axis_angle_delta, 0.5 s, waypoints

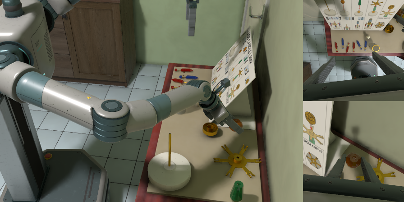R 871 -201 86, 62 18 -77, 27 -96 0, 50. L 706 120 342, 0 0 -100, 0 -100 0, 128. Camera 592 -1168 988, -3 78 -63, 100 2 -2

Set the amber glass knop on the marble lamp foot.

right position: -8.0 -10.9 15.1; rotation: 0.00 0.00 1.00 6.2; gripper: 4.6
left position: -0.1 -0.1 0.0; rotation: -0.25 -0.96 0.11 0.1
